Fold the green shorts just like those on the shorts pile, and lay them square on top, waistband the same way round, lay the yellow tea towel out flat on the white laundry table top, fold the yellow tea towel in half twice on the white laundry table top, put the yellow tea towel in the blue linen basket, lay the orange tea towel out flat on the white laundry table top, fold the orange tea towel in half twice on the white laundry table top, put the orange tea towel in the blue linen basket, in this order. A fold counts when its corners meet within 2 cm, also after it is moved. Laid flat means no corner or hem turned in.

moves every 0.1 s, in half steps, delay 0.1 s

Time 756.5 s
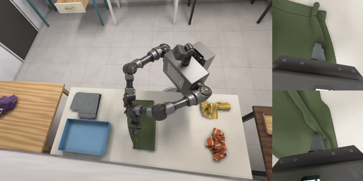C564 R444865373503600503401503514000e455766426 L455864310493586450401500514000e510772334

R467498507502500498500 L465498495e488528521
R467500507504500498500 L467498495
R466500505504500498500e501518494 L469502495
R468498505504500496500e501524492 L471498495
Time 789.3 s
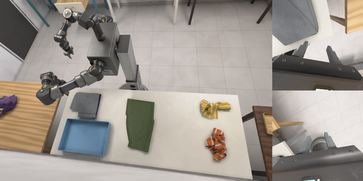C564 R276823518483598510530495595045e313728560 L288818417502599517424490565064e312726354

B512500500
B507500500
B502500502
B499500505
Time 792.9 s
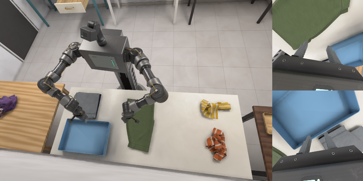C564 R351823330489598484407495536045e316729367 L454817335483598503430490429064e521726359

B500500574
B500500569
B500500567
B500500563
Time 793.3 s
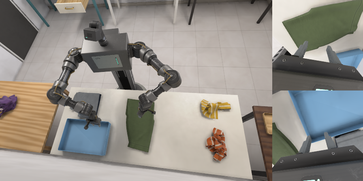C564 R383823320493598482401495515045e340729349 L482817348483598499448490415064e542726385

L498498500 B500500559
B500500555
B500500552
R498500500 L498500500 B500500547
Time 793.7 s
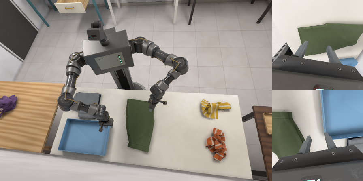C564 R409823317496598481400495497045e361729338 L501817362483598496464490407064e553726408

B500500542
R496500500 B500500538
B500500533
B500500527
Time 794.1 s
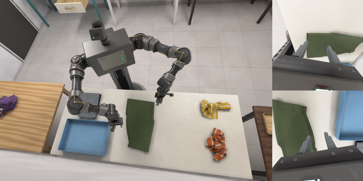C564 R428823318498598481401495485045e376729333 L513817374484598494475490404064e559726425

L498500498 B500500523
B500500518
R498500500 L498500498 B500500512
B500500506
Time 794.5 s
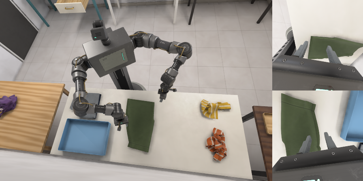C564 R437823320500598481402495479045e383729331 L519817380484598493482490402064e561727433

hold
hold
hold
hold
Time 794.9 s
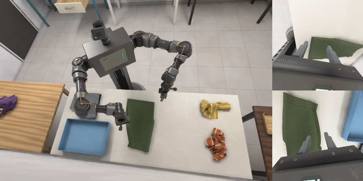C564 R438823320500598481403496478045e383729331 L519817381484599493482490402064e561727433

R502514500
R506530499500502500500
R508550497502502498500
R510564495502504498500
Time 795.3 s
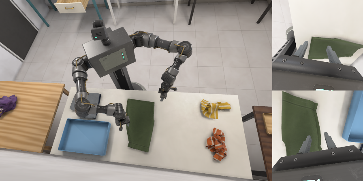C564 R439827320500598481402496479045e385733331 L519817381484599493482490402064e561727433

R510570495502504498500
R512568497500504498500
R514568497500504496500
R512572497
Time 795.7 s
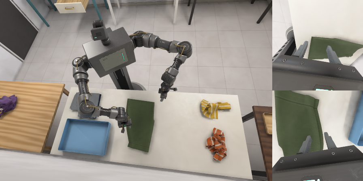C564 R441841319501598482402497482045e388744332 L519817381484599493482490402064e561727433

R512570497502502498500
R512568497502504498500
R510556495
R506540497500502498500
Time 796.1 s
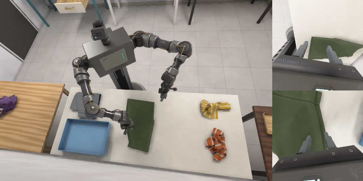C564 R443856318502599483401499484045e392755335 L519817381484599493482490402064e561727433

R502520500
R500506500
hold
hold
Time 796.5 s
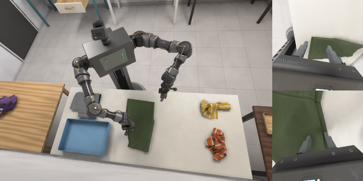C564 R444860317502599483401500485045e392757336 L519817381484599493482490402064e561727433

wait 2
R500510500
R498522500
R498528500
R500524500500500498500
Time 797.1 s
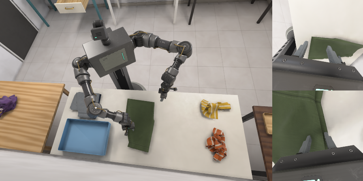C564 R444863317502599483401500485045e393759336 L519817381484599493482490402064e561727433

R502514500
R500506500
hold
hold
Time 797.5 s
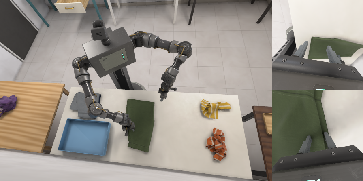C564 R444865317503598483401501485045e393761337 L519817381484599493482490402064e561727433

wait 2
R500502500
hold
R500502502
R500502500500500500497
R500502500500500500496
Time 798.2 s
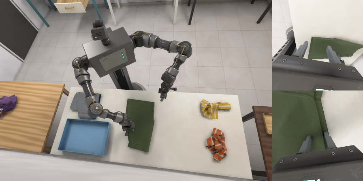C564 R444866317503598483401501485045e393761337 L519817381484599493482490402064e561727433

R500502500500500500509
hold
R498502500
hold
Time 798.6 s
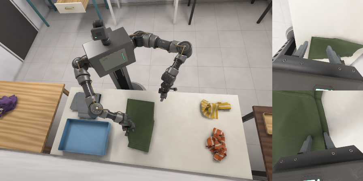C564 R444866317503598483401501485041e393761337 L519817381484599493482490402064e561727433

hold
hold
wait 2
R502502500500500500497
R504502502
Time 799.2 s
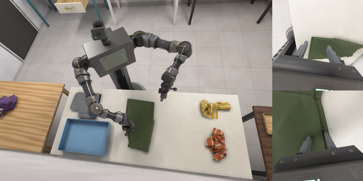C564 R444866317503598483401501485044e393761337 L519817381484599493482490402064e561727433

R504502502
R504502502500500502497
R504502502
R504502502500500500497
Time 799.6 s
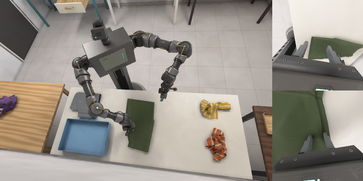C564 R445866318503598483401500485037e394761338 L519817381484599493482490402064e561727433

R504502500
R504502500500500500497
R506502499
R504502500500500500497
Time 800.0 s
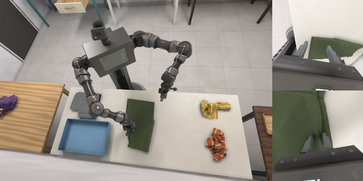C564 R446866318503598483401501484031e395762338 L519817381484599493482490402064e561727433

R504502502
R504502502500500500497
R506502501
R506502501500500500497
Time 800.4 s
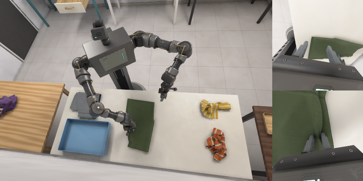C564 R447866318503598483401501484025e396762338 L519817381484599493482490402064e561727433

R506502501
R504502502500500500497
R504502500
R502502500500500500497
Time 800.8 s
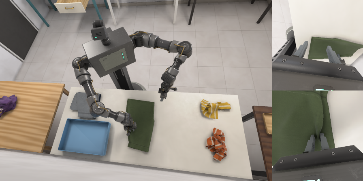C564 R448866318503598483401501484019e396762339 L519817381484599493482490402064e561727433

hold
R500502500500500502497
hold
R498502500500502500497
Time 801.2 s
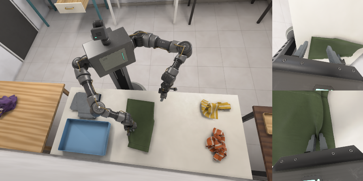C564 R448866318503598483401500484013e397762339 L519817381484599493482490402064e561727433

hold
R498502500500500500500
R500502498500500500497
hold
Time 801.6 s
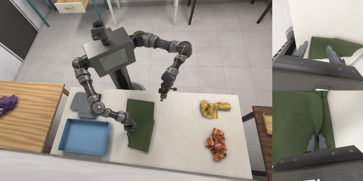C564 R448866318503598483401500485005e397762339 L519817381484599493482490402064e561727433

R500502500500500500497
hold
hold
hold
R500494500
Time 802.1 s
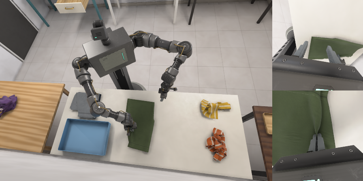C564 R448866318503598483401500485003e397762339 L519817381484599493482490402064e561727433

R500488500500500500508
R500478498
R500472500
R498468500
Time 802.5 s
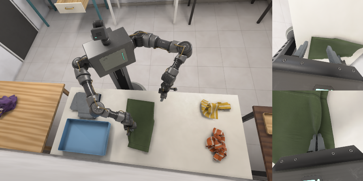C564 R448862318503598483401501485003e396759338 L519817381484599493482490402064e561727433

R498468500500500502500
R496466500
R494470503
R486484503
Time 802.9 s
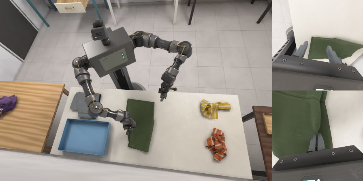C564 R447856318503598483401500485003e394754336 L520817381484598493482490402064e561727433

R480500506
R480516504
R484524504
R490530503
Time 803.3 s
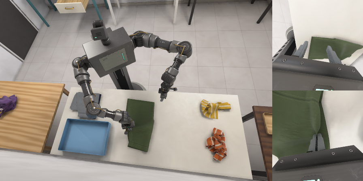C564 R444858319502598483401500485003e391756335 L519817381484599493482490402064e561727433

R494530501
R498524500
R498518502
R500510500
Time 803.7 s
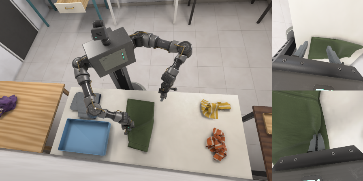C564 R443863319502598483401500485003e391759336 L520817381484599493482490402064e561727433

hold
hold
hold
R500502498500500500490
R497504494500498500516
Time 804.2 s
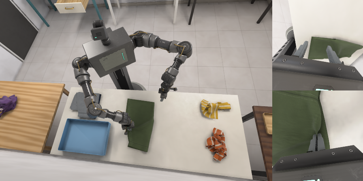C564 R443864319502598483401500485003e391760336 L519817381484599493482490402064e561727433

R491504493
R483502492500500498535
R479500494
R480496498500500500515
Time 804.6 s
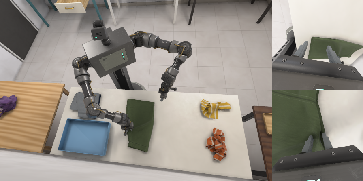C564 R440864318503598483401501484038e388760335 L519817381484599493482490402064e561727433

R484488498
R492482499
R498478500
R498478500
